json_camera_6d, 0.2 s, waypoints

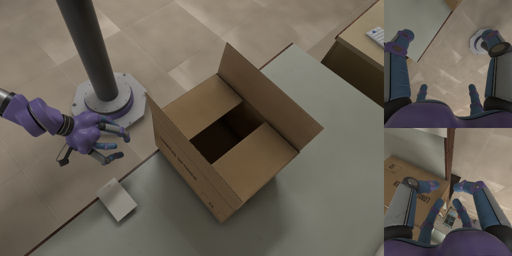R -247 48 919, 59 28 75, -13 -89 44, 54, tips 0 -42 179, 32 0 180, 0 32 180, -32 0 180. L 162 -458 800, -7 46 88, -78 53 -33, 195, tips 0 110 179, 110 0 179, 0 -110 179, -110 0 179. Camera 971, 7 -46 -88
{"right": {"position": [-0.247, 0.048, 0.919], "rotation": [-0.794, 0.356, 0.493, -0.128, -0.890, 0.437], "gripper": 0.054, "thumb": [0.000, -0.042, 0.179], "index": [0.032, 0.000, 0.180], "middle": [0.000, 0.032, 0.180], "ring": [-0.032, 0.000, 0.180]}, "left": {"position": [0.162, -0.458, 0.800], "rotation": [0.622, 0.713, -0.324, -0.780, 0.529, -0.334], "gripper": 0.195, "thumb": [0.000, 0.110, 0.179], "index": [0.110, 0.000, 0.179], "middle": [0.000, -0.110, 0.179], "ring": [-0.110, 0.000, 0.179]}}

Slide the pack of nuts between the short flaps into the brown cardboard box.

{"right": {"position": [-0.262, 0.080, 0.952], "rotation": [-0.676, 0.506, 0.535, -0.051, -0.757, 0.651], "gripper": 0.033, "thumb": [0.000, -0.030, 0.175], "index": [0.017, 0.000, 0.174], "middle": [0.000, 0.017, 0.174], "ring": [-0.017, 0.000, 0.174]}, "left": {"position": [0.162, -0.458, 0.800], "rotation": [0.622, 0.713, -0.324, -0.780, 0.529, -0.334], "gripper": 0.195, "thumb": [0.000, 0.110, 0.179], "index": [0.110, 0.000, 0.179], "middle": [0.000, -0.110, 0.179], "ring": [-0.110, 0.000, 0.179]}}
